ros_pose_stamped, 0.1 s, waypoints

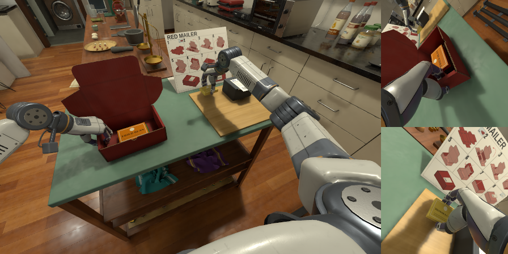R 727 -401 845, 0 0 -100, 100 4 0, 53, tips 15 12 124, 23 80 125, 6 80 125, -10 40 60, -21 40 54. L 589 129 825, 15 6 -99, -17 99 3, 5, tips 15 -39 123, 23 -58 125, 7 -60 125, -10 -43 56, -22 -42 51. Base. Camera 123 -32 1288, 63 -28 -72, -40 -91 0
right_pose: {position: {x: 0.7273, y: -0.4011, z: 0.8454}, orientation: {x: 0.693, y: 0.721, z: 0.002, w: 0.001}}
right_gripper: {position: 0.0533}
right_thumb: {thumb_x: 0.0152, thumb_y: 0.0121, thumb_z: 0.1244}
right_index: {index_x: 0.0234, index_y: 0.0802, index_z: 0.1253}
right_middle: {middle_x: 0.0062, middle_y: 0.0805, middle_z: 0.1251}
right_ring: {ring_x: -0.0096, ring_y: 0.0399, ring_z: 0.0596}
right_little: {little_x: -0.0211, little_y: 0.0400, little_z: 0.0542}
left_pose: {position: {x: 0.5887, y: 0.1291, z: 0.8252}, orientation: {x: -0.082, y: 0.993, z: 0.024, w: 0.079}}
left_gripper: {position: 0.0050}
left_thumb: {thumb_x: 0.0146, thumb_y: -0.0389, thumb_z: 0.1232}
left_index: {index_x: 0.0230, index_y: -0.0581, index_z: 0.1247}
left_middle: {middle_x: 0.0067, middle_y: -0.0598, middle_z: 0.1247}
left_ring: {ring_x: -0.0099, ring_y: -0.0429, ring_z: 0.0557}
left_little: {little_x: -0.0219, little_y: -0.0420, little_z: 0.0512}
base: {forward: 0.0000, left: 0.0000, turn_left: 0.000}

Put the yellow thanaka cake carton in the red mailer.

right_pose: {position: {x: 0.7274, y: -0.4013, z: 0.8672}, orientation: {x: 0.689, y: 0.725, z: 0.001, w: -0.002}}
right_gripper: {position: 0.0390}
right_thumb: {thumb_x: 0.0160, thumb_y: 0.0256, thumb_z: 0.1226}
right_index: {index_x: 0.0226, index_y: 0.0724, index_z: 0.1246}
right_middle: {middle_x: 0.0062, middle_y: 0.0727, middle_z: 0.1235}
right_ring: {ring_x: -0.0097, ring_y: 0.0400, ring_z: 0.0584}
right_little: {little_x: -0.0211, little_y: 0.0410, little_z: 0.0522}
left_pose: {position: {x: 0.5882, y: 0.1294, z: 0.8211}, orientation: {x: -0.082, y: 0.993, z: 0.025, w: 0.076}}
left_gripper: {position: 0.0009}
left_thumb: {thumb_x: 0.0172, thumb_y: -0.0524, thumb_z: 0.1180}
left_index: {index_x: 0.0222, index_y: -0.0531, index_z: 0.1230}
left_middle: {middle_x: 0.0057, middle_y: -0.0542, middle_z: 0.1226}
left_ring: {ring_x: -0.0101, ring_y: -0.0427, ring_z: 0.0563}
left_little: {little_x: -0.0218, little_y: -0.0420, little_z: 0.0507}
base: {forward: 0.0000, left: 0.0004, turn_left: 0.000}
